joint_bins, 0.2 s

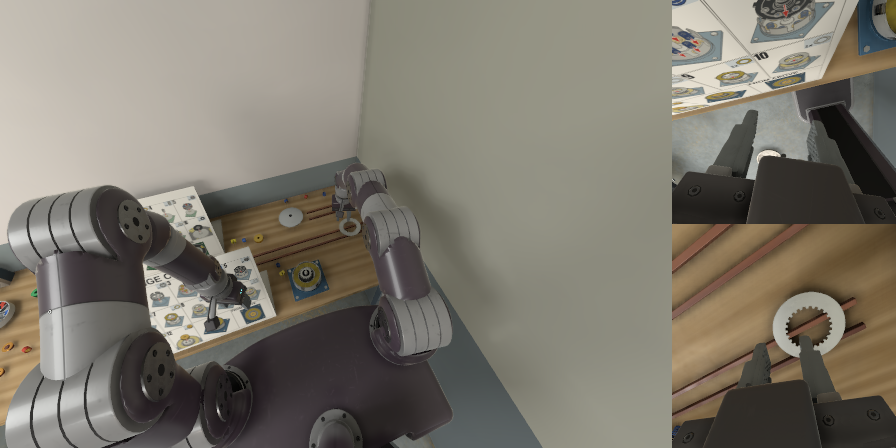R joints 8 72 20 45 1 44 11, 577 -263 925, 0 1 -100, -34 -94 -1, 33. L joints -2 10 45 118 0 7 -23, 307 178 1045, 0 0 -100, -42 -91 0, 54. Torso joints 890. Base. Camera 12 -26 1755, 54 -19 -82, -34 -94 0

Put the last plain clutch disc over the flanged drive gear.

128 129 127 127 128 128 127 90 128 128 128 128 128 128 128 148 128 128 128 128
